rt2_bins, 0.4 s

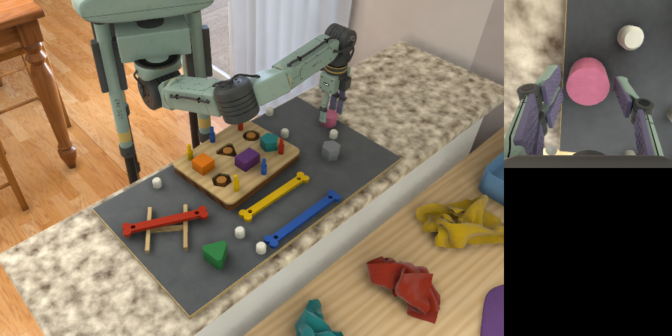R 385 483 55, 0 0 -100, 55 -83 0, 60. Base. Camera 1500 -88 954, -71 20 -68, 28 96 0

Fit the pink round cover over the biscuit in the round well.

0 128 128 127 128 128 128 212 128 128 128
